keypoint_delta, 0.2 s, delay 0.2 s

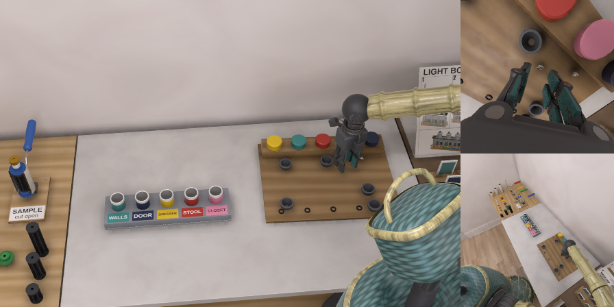R 359 1486 1279, -1 100 -1, 90 1 43, 34. Base. Camera 1551, 0 75 66, 100 0 0

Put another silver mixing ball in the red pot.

R501505500499501501499501501 B500500500
